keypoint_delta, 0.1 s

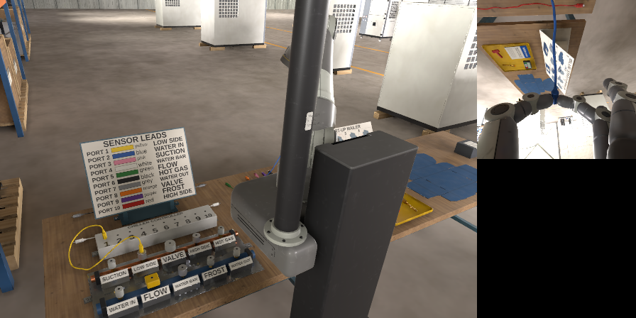R 372 473 1523, 51 78 36, -43 -13 89, 6, tips 0 -18 159, 30 94 176, 0 11 161, -30 95 176. Base. Camera 898, 1 45 89, 100 -3 0

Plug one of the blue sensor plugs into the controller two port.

R504453497498500503503501494t500518489i500500500m500473481r500500500
